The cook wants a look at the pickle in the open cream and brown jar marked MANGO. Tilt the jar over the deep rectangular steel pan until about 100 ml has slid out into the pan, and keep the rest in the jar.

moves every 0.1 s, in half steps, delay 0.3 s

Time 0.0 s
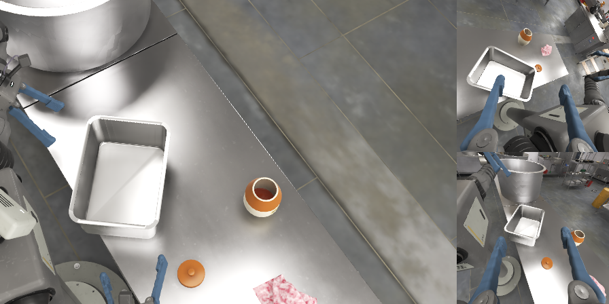C565 R468830326490549587594476525124e487876241 L414829414570567474503461408124e355841492

hold
R509506505
R523516512501502502500
R543532524503502503500
R562548535502504506500
R579562544502504506500
R593574551503504507500e481566515
R599582556503506507500e480570519
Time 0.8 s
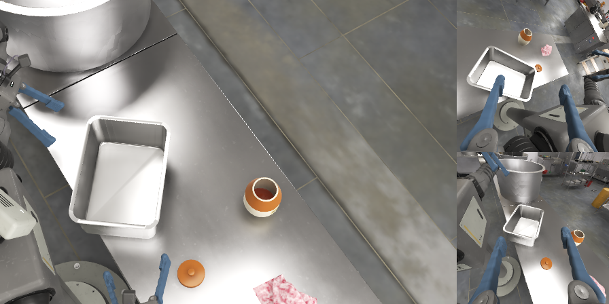C565 R470832327490548587594476524124e487878241 L414829414570567474503461408124e355841492

R603588560503506507500e480568524
R602592562503508507500e480562524
R603594563503508507500e483558527
R600596563e486554530
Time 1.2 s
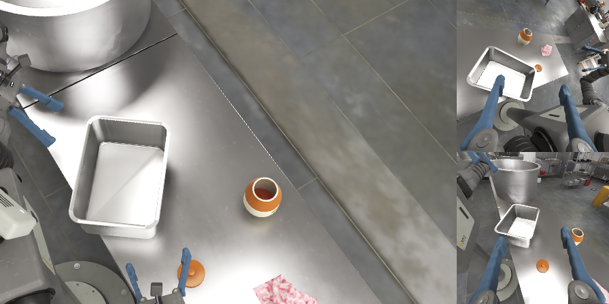C565 R483842334489546588595480523124e484888243 L414829414570567474503461408124e355841492

R600596563504508505500
R599598564505508506500
R597598565503508507500
R595600567503508507500
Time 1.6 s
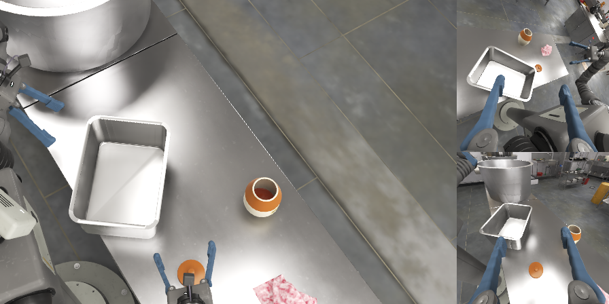C565 R499856344490544589597483520124e481897247 L414829414570567474503461408124e355841492

R595600567503508507500e499540552
R594600565503508507500e501538558
R594600565503508507500e502534563
R593600566503508507500e506528565
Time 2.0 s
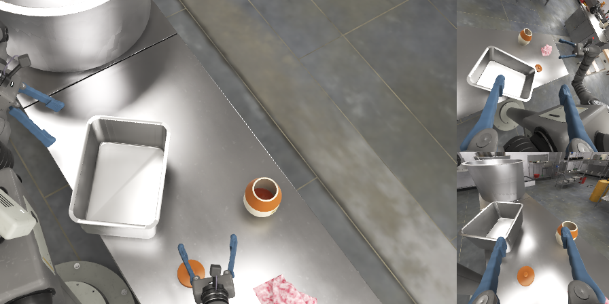C565 R512869353490542590598486517124e480904253 L414829414570567474503461408124e355841492

R593600566503508507500e509524568
R593600566503508507500
R593600566503508507500
R594600568505508506500
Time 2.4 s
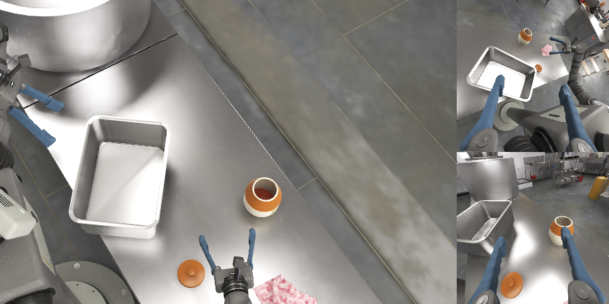C565 R527886364491539592599491513124e480909262 L414829414570567474503461408124e355841492

R594600568503508507500
R589594565503508507500
R581584558502508506500
R565568548502506506500e518488573
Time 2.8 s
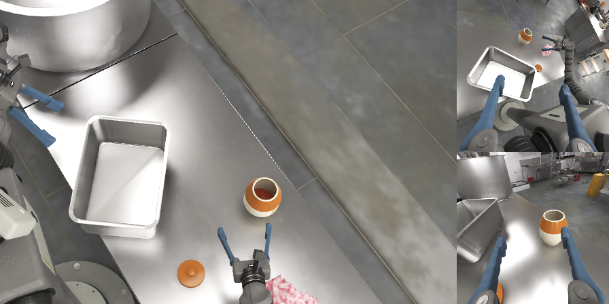C565 R541901374492537593599495510124e482911272 L414829414570567474503461408124e355841492

R550552536
R533534525501504502500
hold
R509508505
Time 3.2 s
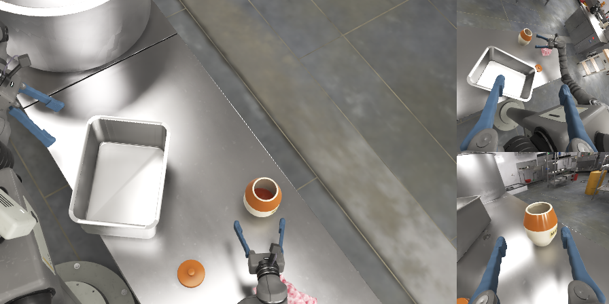C565 R554915383493535594600499507124e486910284 L414829414570567474503461408124e355841492

hold
R503500500
hold
hold
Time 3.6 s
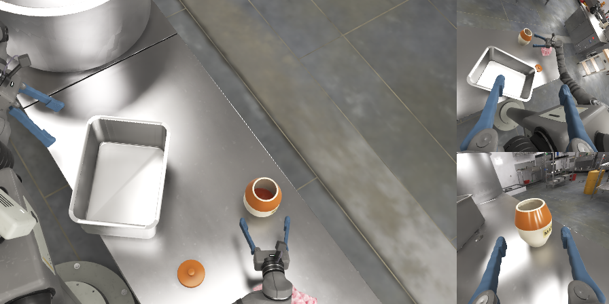C565 R558919386494534594600500506124e487909290 L414829414570567474503461408124e355841492

R500504516
R499514537
R498526564
R497534588
R497536595
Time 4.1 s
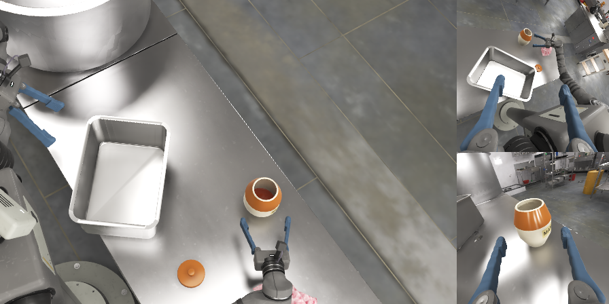C565 R558920387495534594600500506124e487909290 L414829414570567474503461408124e355841492

R496534593
R497528579
R496522562
R497516544
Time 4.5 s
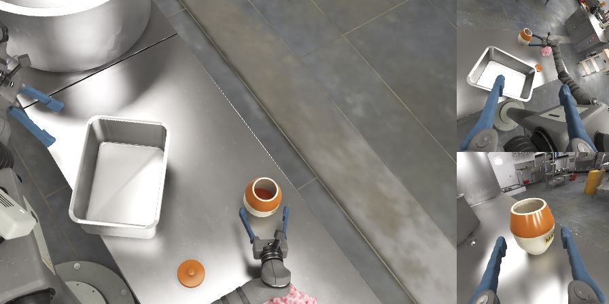C565 R557924398494534594600500506124e487908298 L414829414570567474503461408124e355841492

R499510527
hold
hold
hold
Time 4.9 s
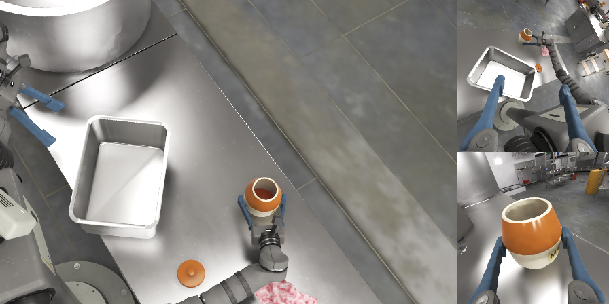C565 R557928408494534594600500506124e487905307 L414829414570567474503461408124e355841492

R500500500500500500460
R500500500500500500460
R500500500500500500460
R500500500500500500460
R502500499500500500490
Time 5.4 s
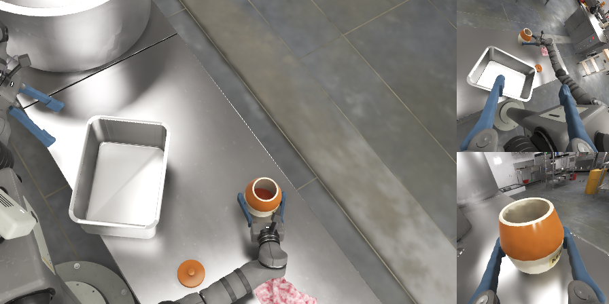C565 R557928410495534594600500506124e487905308 L414829414570567474503461408124e355841492

R502500499500500500490
R500500500500500500490
hold
hold
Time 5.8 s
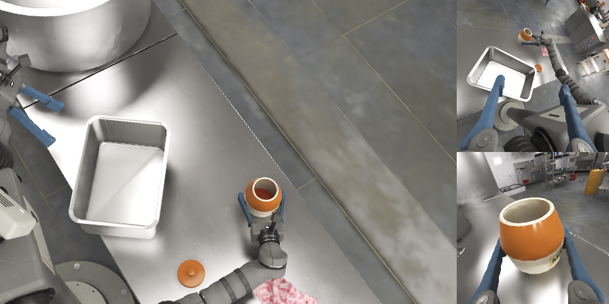C565 R557928410495534594600500506119e487905308 L414829414570567474503461408124e355841492

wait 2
R500484500
R500462500
R498430501500498500500
R493398503500494500500e515480493
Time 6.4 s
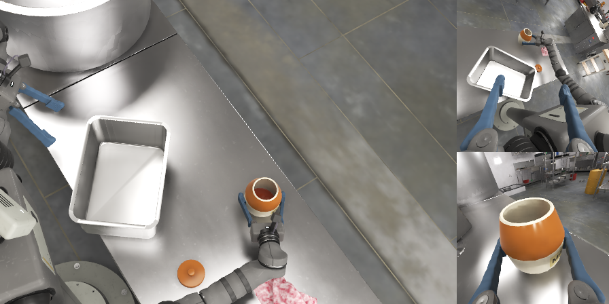C565 R557928410495534594600500506119e487905308 L414829414570567474503461408124e355841492

R479378506500488500500
R465366511502482499500
R445364519502474499500
R429370524502468499500
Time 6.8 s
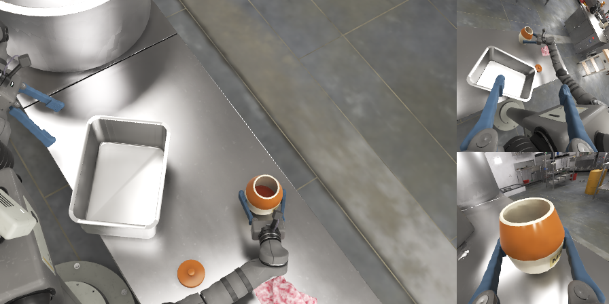C565 R557921410494535594600500506119e488904307 L414829414570567474503461408124e355841492

R410382529501460502500
R396394533500456500500
R384408538502452499500e515452537
R376422541501452494500
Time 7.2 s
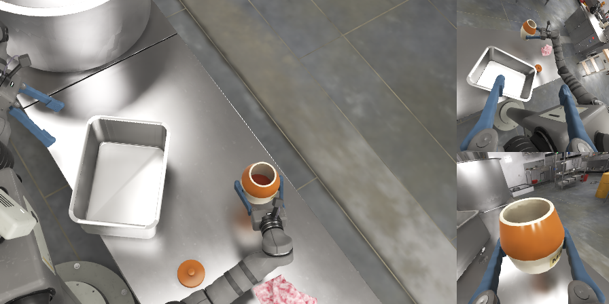C565 R550902413484534592598500517119e492897307 L414829414570567474503461408124e355841492

R370438543503452487500
R366450544505454481500
R366464544510458474500
R367476546513462469500
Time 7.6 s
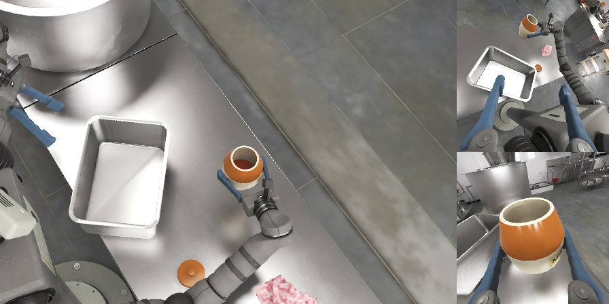C565 R533887418463535586592499540119e495889312 L414829414570567474503461408124e355841492

R372486545515468465500e479528525
R376494544517474461500
R382496542520482458500
R392496539522490457500
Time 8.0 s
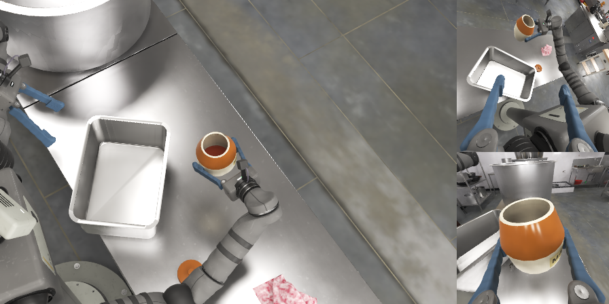C565 R513881425449537578580487559119e494888317 L414829414570567474503461408124e355841492

R404496534524494457500
R417496531524498457500
R427496528524498457500
R436496523523498455500e476540499
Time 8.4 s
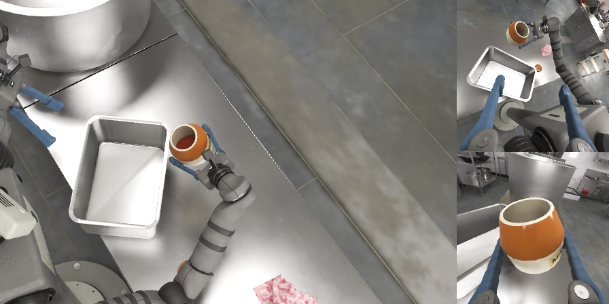C565 R495881431449541575568465565119e491894319 L414829414570567474503461408124e355841492

R448494519525498454500e479536496
R459496516525498454500
R469496512526500456500
R479496509524500457500
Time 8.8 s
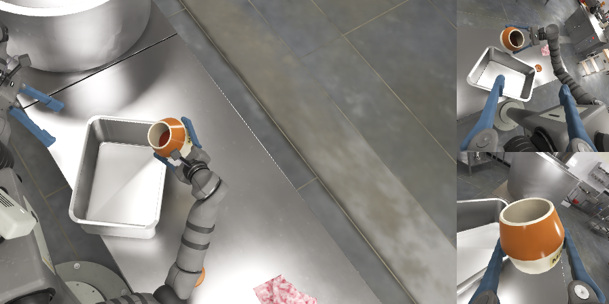C565 R483881436458542581556442559119e487900319 L414829414570567474503461408124e355841492

R487496506523500458500
R491496502520498461500
R496496501518498465500
R500496500516500472500
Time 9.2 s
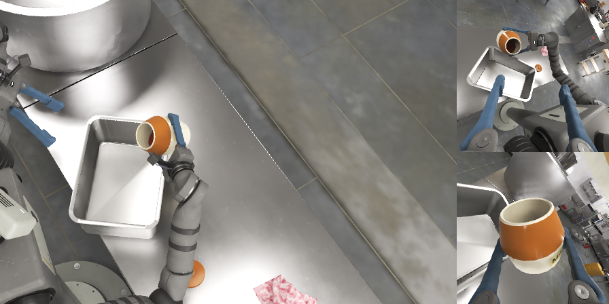C565 R477881438468540586540423550119e484905317 L414829414570567474503461408124e355841492

R500496500512500477500
R500496500510500484500
hold
R500496500503500495500
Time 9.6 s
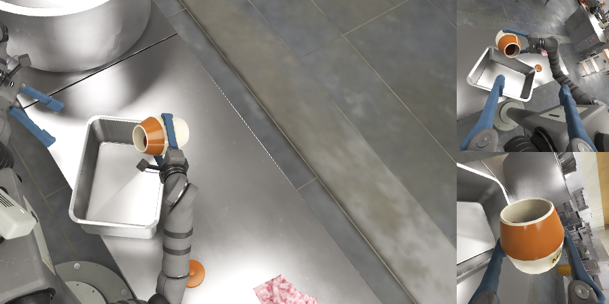C565 R476880439475537590523412542119e483907315 L414829414570567474503461408124e355841492

hold
hold
hold
R499498498502500493500
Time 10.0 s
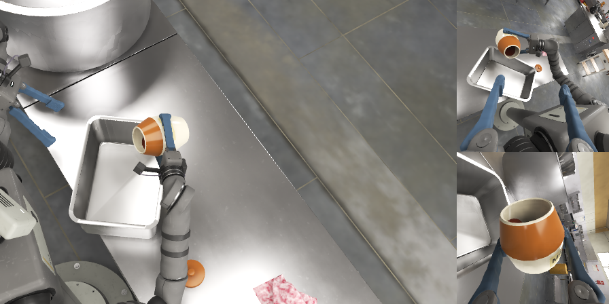C565 R476880439478534591517409538119e483909313 L414829414570567474503461408124e355841492

R499498498506500488500e493510498
R497496497510500481500
R496496498514500476500
R496496498515500475500
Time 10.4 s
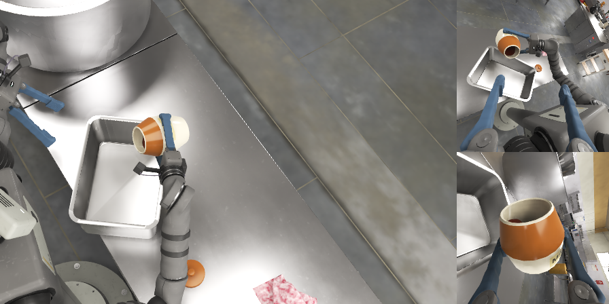C565 R477880439478534591517409538119e483909313 L414829414570567474503461408124e355841492

R496496498514498476500
R496496498509498480500
R497498497507500484500
R497496497507500487500
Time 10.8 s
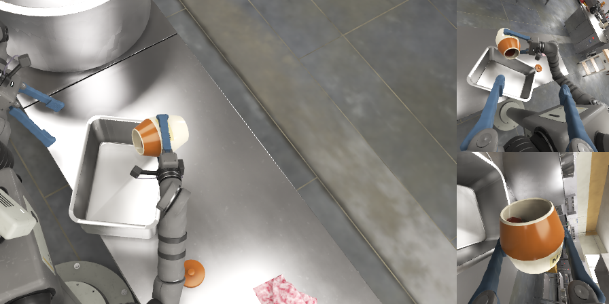C565 R476880439481531593508406533119e481911312 L414829414570567474503461408124e355841492

R497496497506500488500
R496496498507500489500
R496496498507500489500
R496498498507500489500
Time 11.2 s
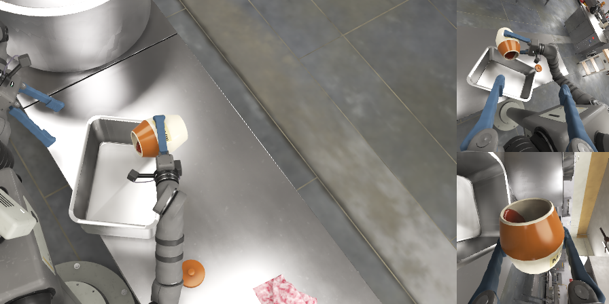C565 R476880438484528595497404528119e481912310 L414829414570567474503461408124e355841492

R497496497507500489500
R497498497505500491500
R496498498504500492500
R496498498504500492500
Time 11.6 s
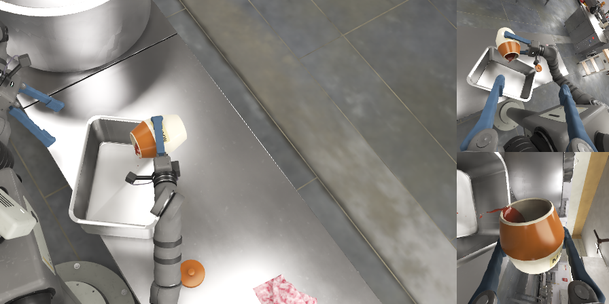C565 R475880438486525596491403524119e480913309 L414829414570567474503461408124e355841492

R496496498504500492500
R497496497504500492500
R499496498504500492500
R499498498
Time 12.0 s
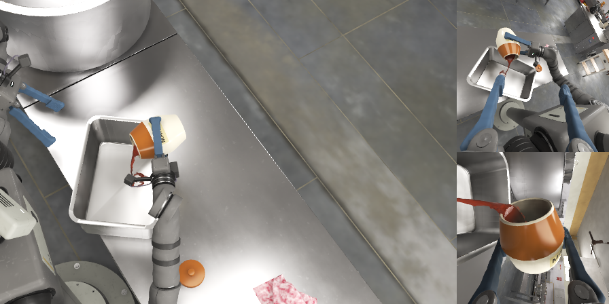C565 R475880438487524596486403522119e480914308 L414829414570567474503461408124e355841492

R499498498503500495500
R499498498503500495500
R499498498503500495500
hold
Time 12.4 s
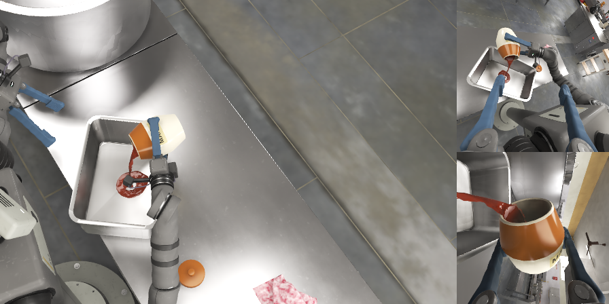C565 R474880438488522597482404520119e480915307 L414829414570567474503461408124e355841492

R499498498502500496500
hold
R499496498
hold
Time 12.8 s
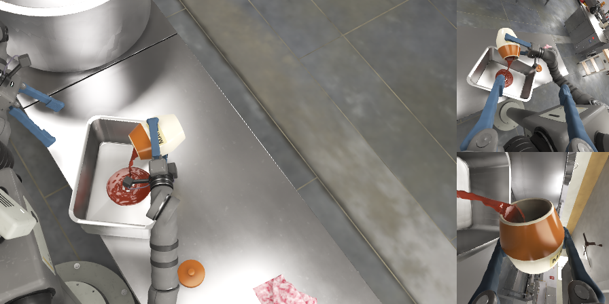C565 R474880438489521597480404519119e479915307 L414829414570567474503461408124e355841492

R499496498502500499500
hold
R499498498
hold
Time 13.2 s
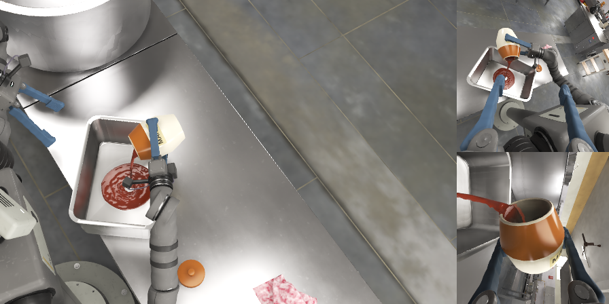C565 R474880438489521597479404518119e479915307 L414829414570567474503461408124e355841492

hold
hold
R500498500
R501498502497500505500e498500507
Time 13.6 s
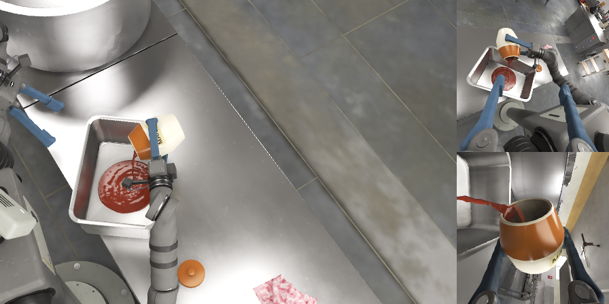C565 R474880437489520597478404518119e479916306 L414829414570567474503461408124e355841492

R504498502494500512500
R508498504488500523500
R509500505484500531500
R509500505482500535500
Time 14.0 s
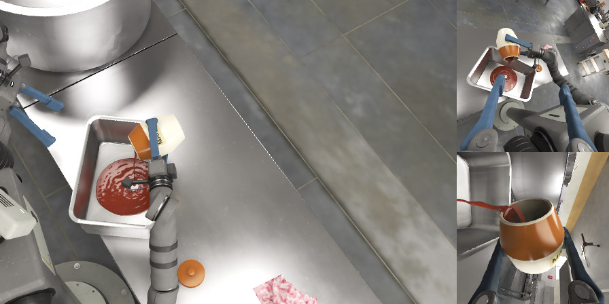C565 R474880437489521597479404518119e479916306 L414829414570567474503461408124e355841492

R508500504481500534500
R507498502484500528500
R506498501488500523500
R503498500
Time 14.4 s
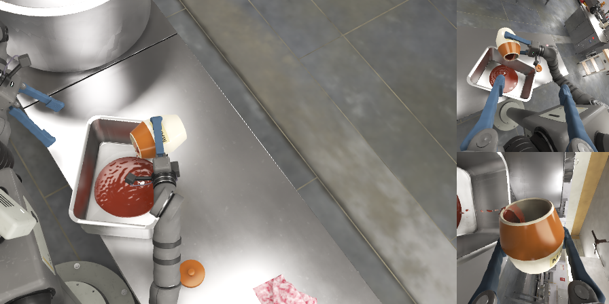C565 R475880438486526596492403525119e480913309 L414829414570567474503461408124e355841492

hold
hold
hold
hold
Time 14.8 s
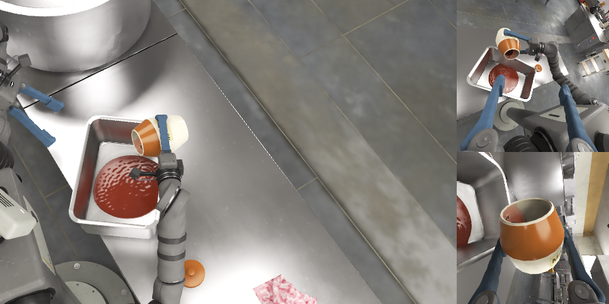C565 R476880439482531593505406532119e482911311 L414829414570567474503461408124e355841492

hold
hold
hold
hold
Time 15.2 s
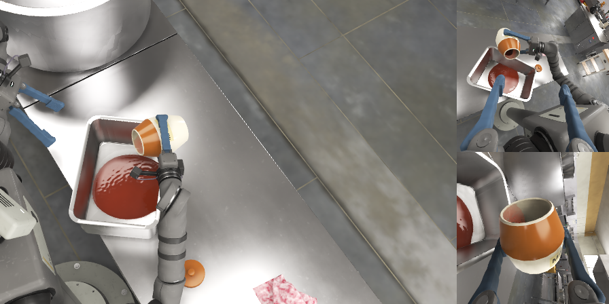C565 R476880439481531593506406533119e482910312 L414829414570567474503461408124e355841492

hold
hold
R500498500496500508500
R500498500493500516500
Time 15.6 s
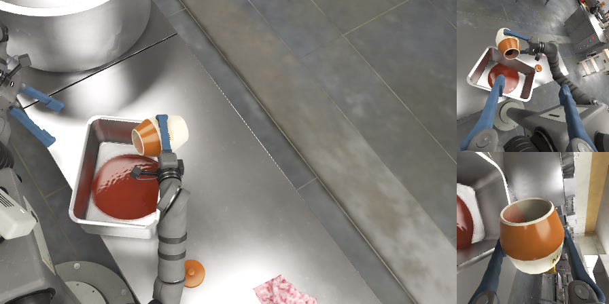C565 R476880439481531593506406533119e482910312 L414829414570567474503461408124e355841492

R500498500487500526500e503490516
R500498497482500532500e504486520
R502498496479500540500
R503498495477500545500
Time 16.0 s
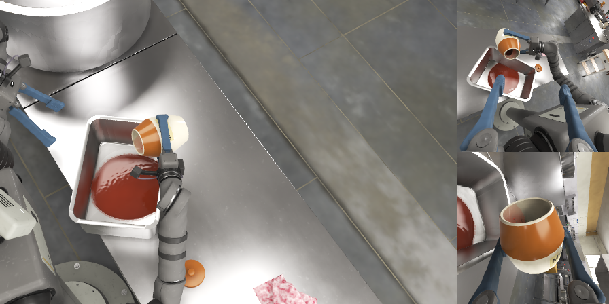C565 R476880439480532593509406534119e482910312 L414829414570567474503461408124e355841492

R512498493475500546500
R518498490475500546500
R528498487475500546500
R534498485475502546500
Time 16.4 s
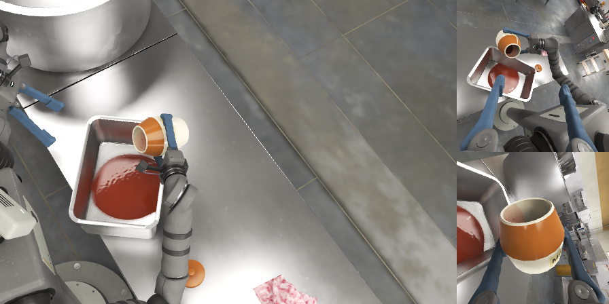C565 R476880438474537589526414543119e483908315 L414829414570567474503461408124e355841492

R543498480475502546500
R552498478475502546500e518470509
R564496474475500546500
R571498470477500547500
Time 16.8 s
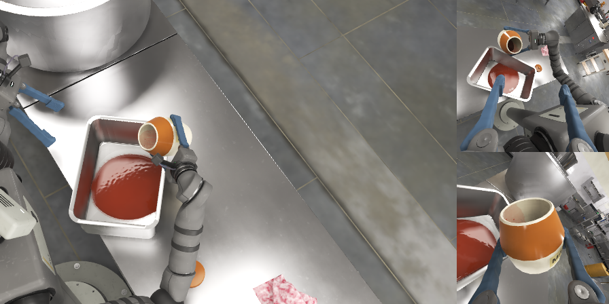C565 R480881437464541584546430554119e486903317 L414829414570567474503461408124e355841492

R583496466478502546500
R593496463478506546500
R604496460477512545500
R615496458478518543500
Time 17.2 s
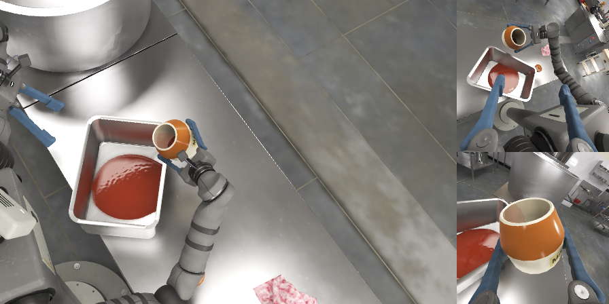C565 R489881433454542578561451562119e489898318 L414829414570567474503461408124e355841492

R623502454482526541500
R627510453485532538500e516478482
R631520452488538533500
R634532453491544528500
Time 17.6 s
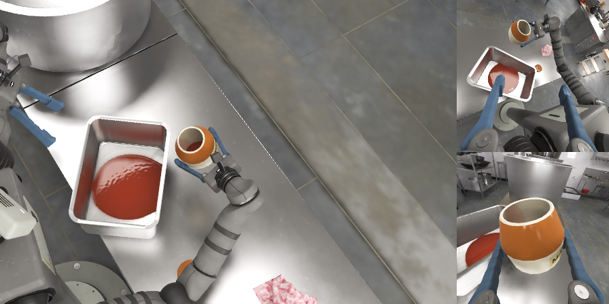C565 R504881428447539575573475564119e493890318 L414829414570567474503461408124e355841492

R636548454495548519500
R633562454499550511500
R625578458499550506500
R617594459500548503500
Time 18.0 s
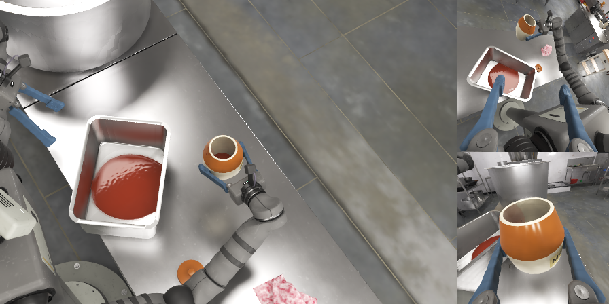C565 R523883421454535581586494551119e495887314 L414829414570567474503461408124e355841492

R603608465500544500500e475558479
R588620469500540500500
R568624476499532498500
R547622482499524498500
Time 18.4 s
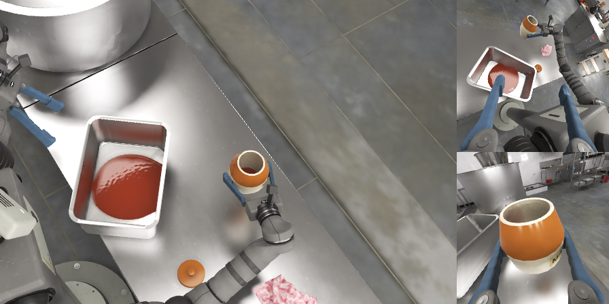C565 R543894415474534590596500528119e494893309 L414829414570567474503461408124e355841492

R528610490499516498500
R515594496
R504572499
R502554499
